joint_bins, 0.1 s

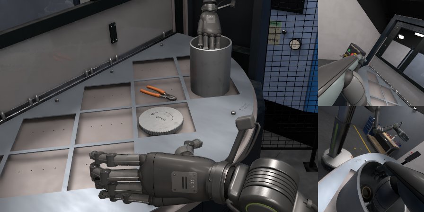R joints -4 80 68 118 -91 -108, 384 -732 153, 5 0 -100, 14 99 1, 100, tips 17 -2 148, 25 117 149, 5 114 150, -15 117 145, -33 117 126. L joints 27 4 117 33 -64 57, 692 56 335, 30 -90 -31, -95 -26 -15, 114, tips 17 43 125, 25 -154 125, 5 -155 126, -15 -155 122, -37 -150 98. Torso joints 883. Camera 690 589 758, -5 -85 -53, -99 9 -6

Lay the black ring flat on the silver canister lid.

129 126 127 126 128 127 255 128 123 126 128 131 127 128 133 127 128 131 127 128 129 127 128 128 128 128 128 128 255 128 128 128 128 128 128 128 128 128 128 128 128 128 128 128 128
